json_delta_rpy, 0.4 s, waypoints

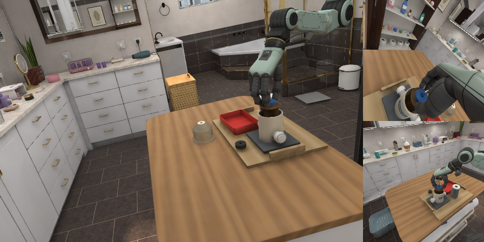R 424 376 951, 0 0 -100, 68 74 0, 39, tips 20 27 149, 30 85 150, 8 86 150, -13 49 79. Camera 532 1219 1271, 22 -90 -39, -97 -16 -18

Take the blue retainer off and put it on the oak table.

{"arm": {"position": {"x": 0.0, "y": 0.1, "z": 0.2}, "grip": 0.17, "thumb": {"thumb_x": 0.0, "thumb_y": 5.5, "thumb_z": -0.6}, "index": {"index_x": 0.1, "index_y": -6.4, "index_z": -0.8}, "middle": {"middle_x": 0.0, "middle_y": -4.5, "middle_z": 0.0}, "ring": {"ring_x": 0.0, "ring_y": 0.1, "ring_z": -0.7}}}
